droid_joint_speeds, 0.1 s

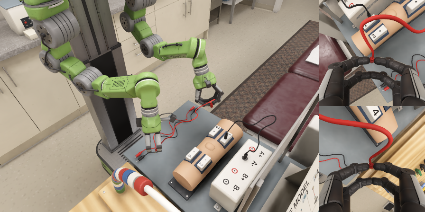R joints -14 -32 83 60 27 -125 93, 494 -168 884, 24 -23 -94, 73 -60 33, 7, tips 19 -12 130, 18 11 131, -18 6 130, -18 -6 130. L joints -5 -35 80 71 36 -110 91, 522 154 899, 42 -5 -91, -59 -77 -23, 6, tips 18 11 130, 18 -11 130, -18 -6 130, -18 4 130. Torso joints 673. Base. Camera 870 -447 1566, -54 47 -70, 71 70 -7

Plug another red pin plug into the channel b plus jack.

[0.19, 0.10, -0.06, 0.15, 0.15, 0.61, 0.10, 1.00, 0.000, 0.000, 0.000, 0.000, -0.010, 0.001, 0.000, -0.010, -0.007, 0.000, 0.000, 0.000, -0.13, -0.02, -0.01, 0.06, -0.13, 0.43, 0.70, 1.00, 0.000, 0.000, 0.000, 0.000, 0.000, 0.000, 0.000, 0.000, 0.000, 0.000, 0.000, 0.000, 0.000, 0.000, 0.000, 0.00]
